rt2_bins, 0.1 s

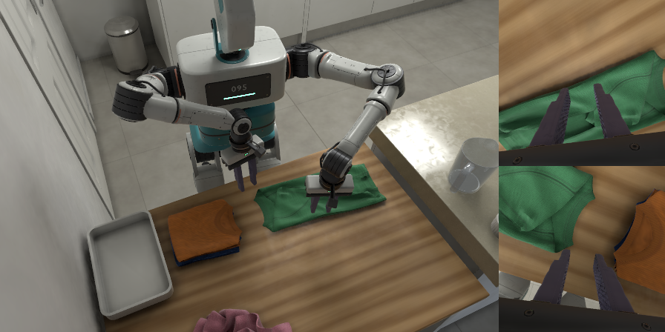R 325 -22 905, 13 4 -99, 34 -94 0, 36. L 470 179 900, -12 0 -99, -20 -98 3, 37. Base. Camera 1080 -177 1952, -61 13 -78, 24 97 -2

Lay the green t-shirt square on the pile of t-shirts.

0 126 132 127 130 128 123 183 127 118 128 131 128 133 182 128 128 128
